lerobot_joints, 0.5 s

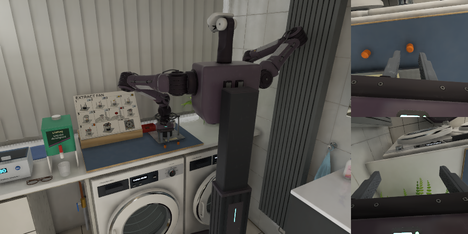R joints -6 132 3 128 -58 29 135, 366 -342 315, 0 0 -100, -9 100 0, 110. L joints 87 48 -119 109 -60 -12 147, 397 214 66, 0 0 -100, 1 100 0, 34. Torso joints 903. Base. Camera -956 533 739, 90 -26 -34, -28 -96 0
{"right_j1.pos": -5.7, "right_j2.pos": 132.3, "right_j3.pos": 3.0, "right_j4.pos": 128.5, "right_j5.pos": -57.9, "right_j6.pos": 29.2, "right_j7.pos": 134.9, "right_grip.pos": 100, "left_j1.pos": 86.9, "left_j2.pos": 48.3, "left_j3.pos": -119.5, "left_j4.pos": 108.9, "left_j5.pos": -59.9, "left_j6.pos": -12.0, "left_j7.pos": 147.3, "left_grip.pos": 31, "t1.pos": 903.3, "forward.pos": 0.0, "left.pos": 0.0, "turn_left.pos": 0.0}

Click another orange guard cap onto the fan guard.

{"right_j1.pos": -5.7, "right_j2.pos": 132.3, "right_j3.pos": 3.0, "right_j4.pos": 128.5, "right_j5.pos": -57.9, "right_j6.pos": 29.2, "right_j7.pos": 134.9, "right_grip.pos": 100, "left_j1.pos": 82.9, "left_j2.pos": 46.8, "left_j3.pos": -120.3, "left_j4.pos": 105.3, "left_j5.pos": -56.3, "left_j6.pos": -13.8, "left_j7.pos": 145.1, "left_grip.pos": 31, "t1.pos": 903.3, "forward.pos": 0.2, "left.pos": -0.1, "turn_left.pos": 0.0}
